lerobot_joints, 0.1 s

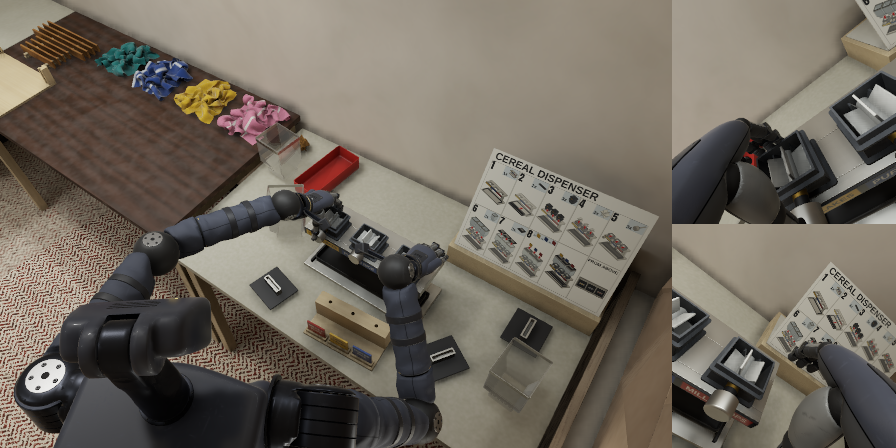R joints 18 30 1 121 8 -100 34, 520 -376 251, 11 -6 -99, 86 -49 13, 96, tips 15 -21 119, 21 114 119, 4 115 121, -13 115 117, -28 112 97. L joints 82 -4 -95 49 62 -43 37, 693 -132 215, 10 -6 -99, -86 49 -12, 96, tips 14 12 123, 21 -101 124, 4 -101 125, -13 -102 122, -28 -92 108. Torso joints 734. Base. Camera -195 -320 1337, 61 11 -78, 12 -99 -5
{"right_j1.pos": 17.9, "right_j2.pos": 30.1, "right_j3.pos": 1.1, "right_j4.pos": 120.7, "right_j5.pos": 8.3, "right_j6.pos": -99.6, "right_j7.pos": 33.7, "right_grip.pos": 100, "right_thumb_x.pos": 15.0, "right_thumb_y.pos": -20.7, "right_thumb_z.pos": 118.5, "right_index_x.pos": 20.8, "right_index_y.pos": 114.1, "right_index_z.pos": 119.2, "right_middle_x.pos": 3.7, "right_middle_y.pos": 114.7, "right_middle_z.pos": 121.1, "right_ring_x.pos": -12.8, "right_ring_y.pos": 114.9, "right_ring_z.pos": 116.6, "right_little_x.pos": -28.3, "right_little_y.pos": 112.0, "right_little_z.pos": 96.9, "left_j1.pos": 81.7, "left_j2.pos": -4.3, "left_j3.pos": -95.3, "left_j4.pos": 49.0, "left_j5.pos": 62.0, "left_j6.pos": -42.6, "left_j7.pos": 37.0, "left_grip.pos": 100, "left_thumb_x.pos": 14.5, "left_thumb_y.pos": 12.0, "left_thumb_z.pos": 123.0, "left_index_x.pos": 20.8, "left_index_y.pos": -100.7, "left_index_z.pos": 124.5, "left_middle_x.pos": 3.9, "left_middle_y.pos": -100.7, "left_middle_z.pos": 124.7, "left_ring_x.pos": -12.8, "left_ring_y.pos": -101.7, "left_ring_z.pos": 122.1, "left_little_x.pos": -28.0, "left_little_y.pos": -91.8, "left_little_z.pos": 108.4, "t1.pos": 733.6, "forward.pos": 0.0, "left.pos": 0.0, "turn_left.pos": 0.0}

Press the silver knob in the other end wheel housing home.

{"right_j1.pos": 17.9, "right_j2.pos": 30.1, "right_j3.pos": 1.0, "right_j4.pos": 120.6, "right_j5.pos": 8.3, "right_j6.pos": -99.7, "right_j7.pos": 33.7, "right_grip.pos": 100, "right_thumb_x.pos": 15.8, "right_thumb_y.pos": -19.9, "right_thumb_z.pos": 118.6, "right_index_x.pos": 20.9, "right_index_y.pos": 114.5, "right_index_z.pos": 119.8, "right_middle_x.pos": 3.7, "right_middle_y.pos": 114.7, "right_middle_z.pos": 121.2, "right_ring_x.pos": -12.8, "right_ring_y.pos": 114.9, "right_ring_z.pos": 116.6, "right_little_x.pos": -27.5, "right_little_y.pos": 111.7, "right_little_z.pos": 97.6, "left_j1.pos": 81.5, "left_j2.pos": -4.1, "left_j3.pos": -95.5, "left_j4.pos": 49.1, "left_j5.pos": 61.7, "left_j6.pos": -42.4, "left_j7.pos": 37.4, "left_grip.pos": 100, "left_thumb_x.pos": 14.6, "left_thumb_y.pos": 14.5, "left_thumb_z.pos": 121.5, "left_index_x.pos": 20.8, "left_index_y.pos": -102.7, "left_index_z.pos": 124.4, "left_middle_x.pos": 3.8, "left_middle_y.pos": -103.3, "left_middle_z.pos": 124.6, "left_ring_x.pos": -12.8, "left_ring_y.pos": -104.3, "left_ring_z.pos": 122.7, "left_little_x.pos": -28.0, "left_little_y.pos": -94.3, "left_little_z.pos": 107.4, "t1.pos": 733.4, "forward.pos": 0.0, "left.pos": 0.0, "turn_left.pos": 0.0}
